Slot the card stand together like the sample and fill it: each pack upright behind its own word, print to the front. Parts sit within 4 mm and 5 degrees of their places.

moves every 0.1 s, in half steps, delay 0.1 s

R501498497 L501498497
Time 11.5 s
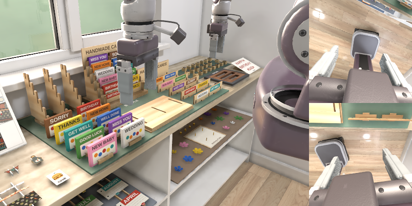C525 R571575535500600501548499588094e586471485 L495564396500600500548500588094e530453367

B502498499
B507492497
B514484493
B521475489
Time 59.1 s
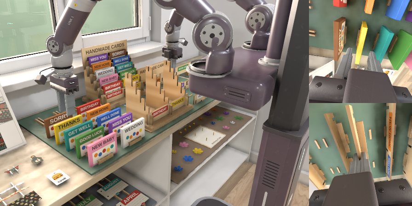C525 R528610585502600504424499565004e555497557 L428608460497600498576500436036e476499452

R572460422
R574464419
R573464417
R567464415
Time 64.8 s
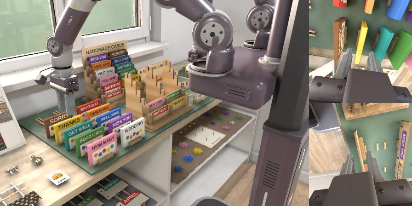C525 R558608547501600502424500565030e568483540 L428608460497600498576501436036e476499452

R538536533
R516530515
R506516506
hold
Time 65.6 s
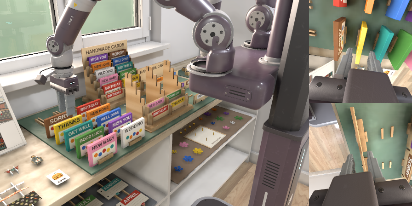C525 R565616553502600503424499565030e573491543 L428608460497600498576501436036e476499452

R503546500
R503540500
R503530500
R503522500
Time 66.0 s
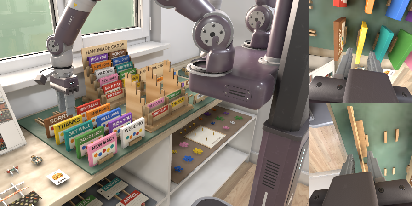C525 R565625554502600503424500565030e572499543 L428608460497600498576501436036e476499452

R503510500
hold
hold
R501500499500500500470
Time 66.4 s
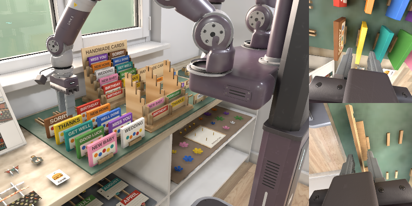C525 R565628554502600503424499565030e573502543 L428608460497600498576501436036e476499452

hold
hold
R501498501
R501494501
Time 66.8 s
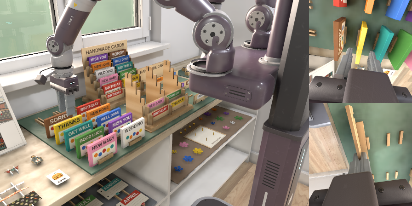C525 R565628553502600503424500565004e573502543 L428608460497600498576501436036e476499452

R503478500
R501456499
R500430500
R496412502
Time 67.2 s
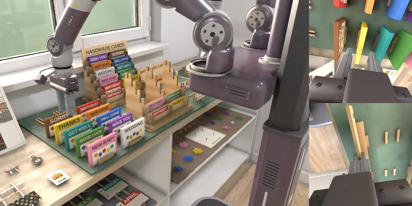C525 R565623554502600503424499565004e573497543 L428608460497600498576501436036e476499452

R483410503
R470416505
R459420502
R446418496e498434465
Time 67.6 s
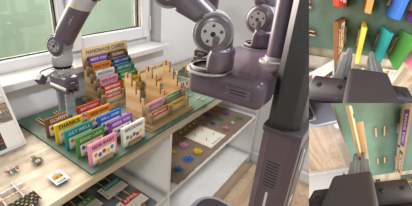C525 R561605555502600503424499565004e570479543 L428607460497600498576501436036e476499452

R434428476
R425442448
R423464430499500501500
R424484420
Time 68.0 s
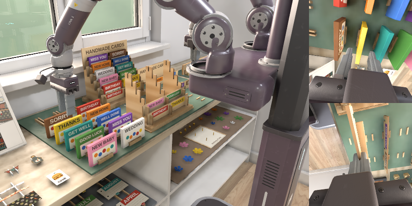C525 R548590550502600504424499565004e570468533 L428607460497600498576501436036e476499452

R426496416
R427500414
R427500411
R428498410
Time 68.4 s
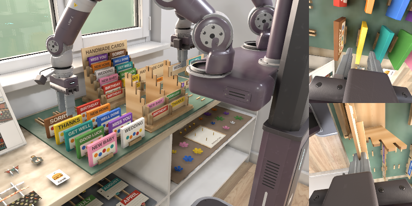C525 R532588533502600504424499565004e563469522 L428608460497600498576501436036e476499452

R430498411
R428500413
R431502418
R439502425
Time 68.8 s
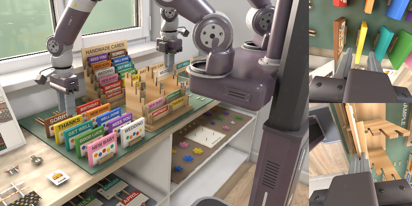C525 R517588515502600504424499565004e555473511 L428608460497600498576501436036e476499452

R450506442
R467510465
R484512485
hold
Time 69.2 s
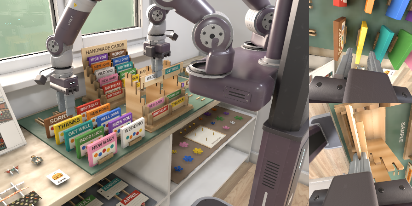C525 R506589503502600503424499565004e549478505 L428608460497600498576501436036e476499452

hold
R503498500
hold
R501510501
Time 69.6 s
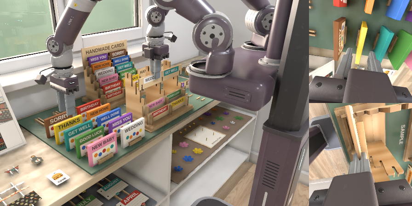C525 R505590502502600503424499565004e549479505 L428608460497600498576501436036e476499452

R499528504
R499546504
R499558501
R501558501
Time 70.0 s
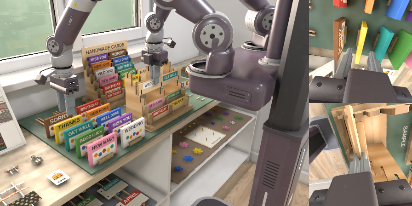C525 R504598503502600503424500565004e545483505 L428608460497600498576501436036e476499452

R503546500
R503534500
R503526500
R504518501
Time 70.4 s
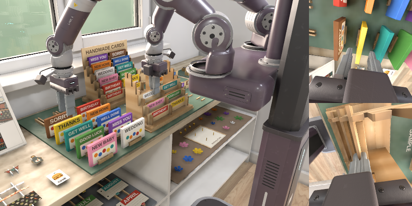C525 R504607503502600503424499565004e540490504 L428608460497600498576501436036e476499452

hold
hold
R503500500500500500518
hold
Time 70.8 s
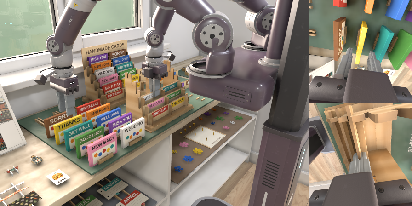C525 R504609503502600503424499565004e539492504 L428608460497600498576501436036e476499452

hold
hold
R503494500
R503474500
R504452498
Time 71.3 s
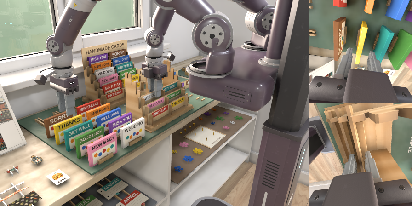C525 R504608503502600503424500565022e540490504 L428608460497600498576501436036e476499452

R510440496
R523440497
R537454519500500500500
R551474545
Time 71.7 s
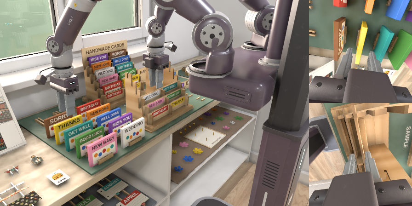C525 R506598502502600503424499565022e545483504 L428608460497600498576501436036e476499452

R564490569
R570496580
R574498584
R574498584
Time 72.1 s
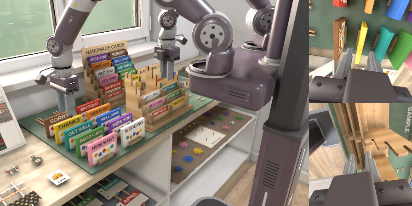C525 R518595515501600503424499565022e552477512 L428608460497600498576501436036e476499452

R576500583
R570500583501500499508
R554502579
R532506574
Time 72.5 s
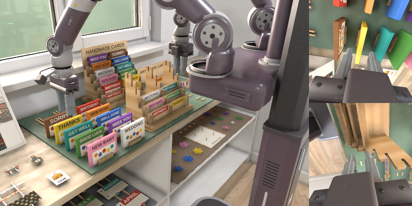C525 R533595532501600502424500565030e559473523 L428608460497600498576501436036e476499452

R501512578
R474518588
R459524596
R454526600
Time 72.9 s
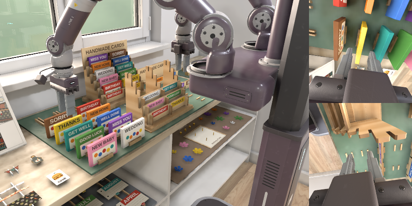C525 R534597549502600502424500565030e559476534 L428608460497600498576501436036e476499452

R454526600
R454524600
R456524599
R456524599
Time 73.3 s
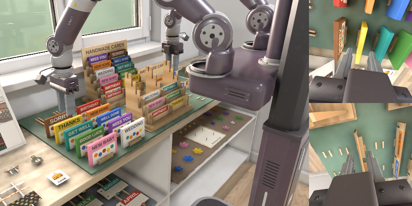C525 R524602570503600502424500565030e554486546 L428608460497600498576501436036e476499452

R454524600
R454526597
R461532584
R471538569
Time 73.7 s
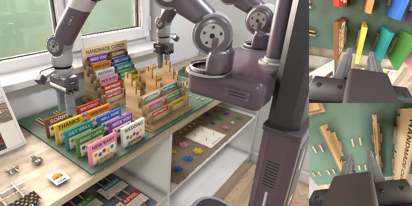C525 R515608590503600502424501565030e550500557 L428608460497600498576501436036e476499452

R483536544
R493530521
R499516507
hold
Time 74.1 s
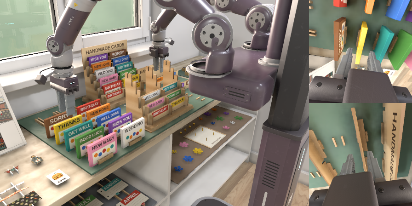C525 R511615600503600503424500565030e548513562 L428608460497600498576501436036e476499452

hold
hold
R503520500
R503540500
